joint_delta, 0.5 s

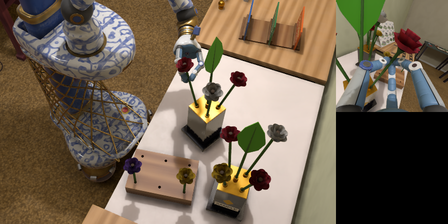R joints -43 31 -16 121 93 -75 73, 537 -18 328, 55 -83 -11, -82 -52 -22, 5, tips 0 -13 147, 7 5 145, -10 5 145. Torso joints 508. Base. Camera 901 -631 1239, -31 44 -84, 82 58 0

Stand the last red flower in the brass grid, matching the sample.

R512557507483495520541495t500508496i499494498m501495498
